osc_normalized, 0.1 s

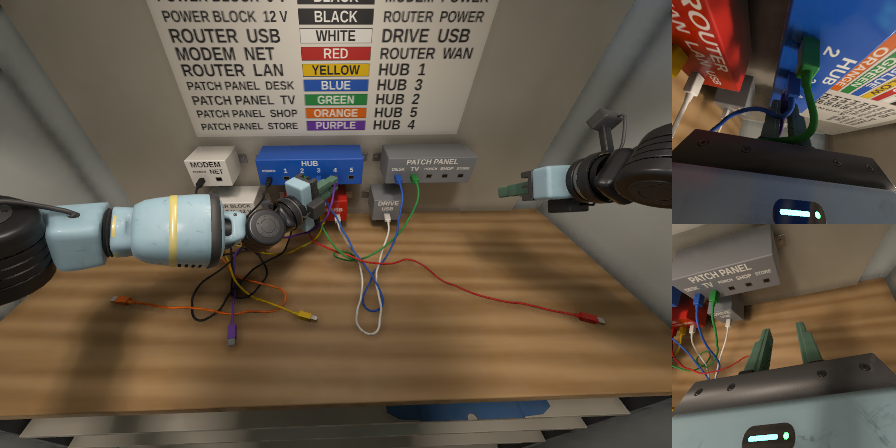R 584 -350 224, 77 8 -64, 9 -100 -1, 34. L 684 10 181, 79 -61 1, 0 2 100, 12. Base. Head 0 40. Camera 185 0 476, 77 0 -64, 0 -100 0

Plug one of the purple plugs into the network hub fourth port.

[0.000, 0.000, 0.000, 0.000, 0.000, 0.000, 0.39, 0.015, 0.000, 0.000, 0.000, 0.000, 0.000, 1.00, 0.000, 0.000, 0.000, 0.000, 0.000]
